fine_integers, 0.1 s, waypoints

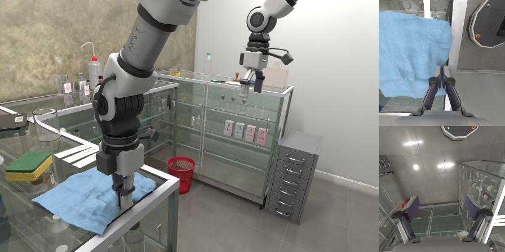R 563 -249 1178, 0 0 -100, 0 100 0, 96. L 616 218 1015, 1 0 -100, -100 -8 -1, 2. Camera 275 469 1346, 55 -75 -36, -79 -61 5
56270,-24857,117791,-1,-31404,5,9600,61611,21805,101536,-22995,21327,-86,151

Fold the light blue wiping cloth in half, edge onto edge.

56329,-24806,117834,0,-31406,15,9600,59464,21745,101929,-23607,21903,1260,0
